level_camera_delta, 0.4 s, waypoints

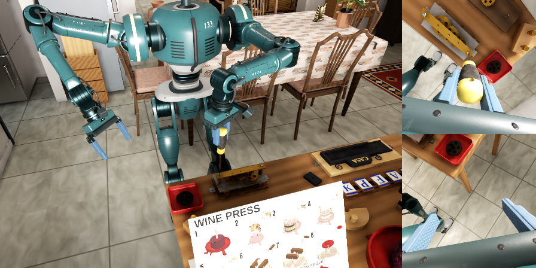R -312 639 758, 45 86 -24, -48 1 -87, 110. L 58 567 707, -1 100 0, -71 0 -71, 33. Base. Camera 816, -1 61 79, 100 1 0

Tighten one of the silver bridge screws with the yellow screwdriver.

R500500500500499500500 L500500500500395500467 B500500500
